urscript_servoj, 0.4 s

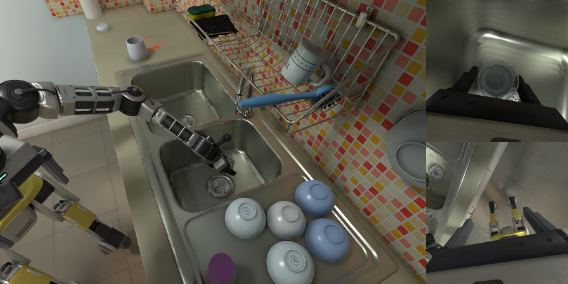R joints 129 13 -90 91 -52 97 -99, 341 12 1151, 0 0 -100, 0 -100 0, 110. L joints 50 52 -71 61 42 -52 71, 549 501 714, 37 37 -85, 71 -71 0, 82. Torso joints 377. Camera 688 -42 1524, -23 60 -76, 94 35 -1
servoj([2.2449, 0.2184, -1.5791, 1.5933, -0.9073, 1.6843, -1.7302]) # right
rq_move(0) # right
servoj([0.8776, 0.8998, -1.2397, 1.0675, 0.7377, -0.9025, 1.2346]) # left
rq_move(66) # left
set_torso([0.377])

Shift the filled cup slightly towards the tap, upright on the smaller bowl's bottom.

servoj([0.8834, 0.9692, -1.2253, 1.2129, 0.7291, -0.9818, 1.2757]) # left
rq_move(1) # left
